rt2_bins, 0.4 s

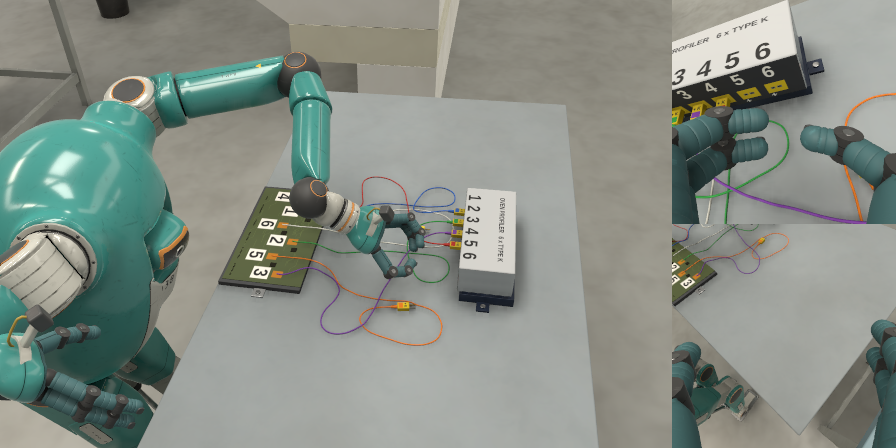R 187 -404 268, 63 43 -64, 54 -84 -3, 126, tips 0 -75 146, 12 74 147, -12 74 147. L 610 -2 81, 82 -5 -57, -29 -90 -33, 21, tips 0 20 129, 12 -18 130, -12 -18 130. Base. Camera 508 -937 923, -4 78 -63, 100 1 -5

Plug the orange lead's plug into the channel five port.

0 128 128 128 128 128 128 0 128 128 128 128 128 128 128 128 128 105 90 101 118 138 148 211 128 128 128 128 128 128 128 127 128 128 128 128
